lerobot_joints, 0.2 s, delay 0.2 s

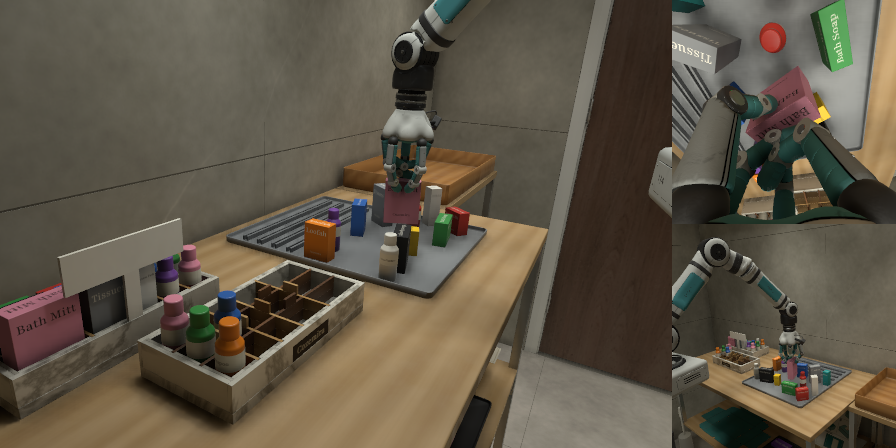R joints 24 34 100 0 46 -126, 563 -221 129, 0 0 -100, -22 98 0, 25, tips 0 -24 146, -20 7 93, 11 15 147, -11 15 147, 14 5 120. Torso joints 721. Base. Camera 377 707 354, 32 -89 -32, -94 -35 5
{"j1.pos": 23.7, "j2.pos": 34.5, "j3.pos": 100.0, "j4.pos": 0.0, "j5.pos": 45.5, "j6.pos": -126.4, "grip.pos": 16, "thumb_x.pos": 0.0, "thumb_y.pos": -24.5, "thumb_z.pos": 146.4, "index_x.pos": -20.2, "index_y.pos": 6.7, "index_z.pos": 92.6, "middle_x.pos": 10.8, "middle_y.pos": 15.4, "middle_z.pos": 147.1, "ring_x.pos": -10.8, "ring_y.pos": 15.5, "ring_z.pos": 147.3, "little_x.pos": 13.5, "little_y.pos": 4.5, "little_z.pos": 120.0, "t1.pos": 720.6, "forward.pos": 0.0, "left.pos": 0.0, "turn_left.pos": 0.0}

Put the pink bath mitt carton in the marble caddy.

{"j1.pos": 19.7, "j2.pos": 30.2, "j3.pos": 100.1, "j4.pos": 0.0, "j5.pos": 49.7, "j6.pos": -111.0, "grip.pos": 7, "thumb_x.pos": 0.0, "thumb_y.pos": -19.6, "thumb_z.pos": 144.8, "index_x.pos": -20.5, "index_y.pos": 6.3, "index_z.pos": 94.0, "middle_x.pos": 9.1, "middle_y.pos": 11.7, "middle_z.pos": 145.1, "ring_x.pos": -8.3, "ring_y.pos": 11.0, "ring_z.pos": 145.3, "little_x.pos": 17.4, "little_y.pos": 5.5, "little_z.pos": 115.4, "t1.pos": 720.6, "forward.pos": 0.0, "left.pos": 0.0, "turn_left.pos": 0.0}
